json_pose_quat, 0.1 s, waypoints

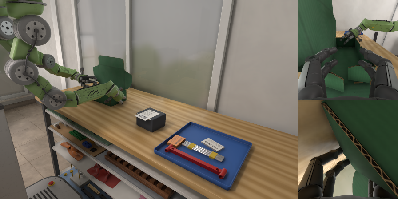R 601 -136 40, 74 42 -52, -6 82 57, 22, tips 18 -19 144, 18 19 141, -18 23 146, -18 -3 146. L 560 138 98, 0 -100 -9, -100 0 0, 55, tips 19 36 147, 18 -36 147, -18 -35 147, -18 37 146. Base. Camera -262 -1056 508, 74 57 -36, 62 -78 3
{"right": {"position": [0.601, -0.136, 0.040], "rotation": [0.398, 0.095, 0.867, 0.285], "gripper": 0.022, "thumb": [0.018, -0.019, 0.144], "index": [0.018, 0.019, 0.141], "middle": [-0.018, 0.023, 0.146], "ring": [-0.018, -0.003, 0.146]}, "left": {"position": [0.560, 0.138, 0.098], "rotation": [0.478, 0.519, -0.523, 0.478], "gripper": 0.055, "thumb": [0.019, 0.036, 0.147], "index": [0.018, -0.036, 0.147], "middle": [-0.018, -0.035, 0.147], "ring": [-0.018, 0.037, 0.146]}, "base": [0.000, 0.000, 0.000]}

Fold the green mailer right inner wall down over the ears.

{"right": {"position": [0.596, -0.134, 0.028], "rotation": [0.402, 0.114, 0.851, 0.317], "gripper": 0.000, "thumb": [0.018, -0.004, 0.138], "index": [0.018, 0.003, 0.137], "middle": [-0.018, -0.006, 0.132], "ring": [-0.018, 0.030, 0.123]}, "left": {"position": [0.559, 0.137, 0.089], "rotation": [0.476, 0.522, -0.523, 0.477], "gripper": 0.056, "middle": [-0.018, -0.034, 0.147], "ring": [-0.018, 0.035, 0.147]}}
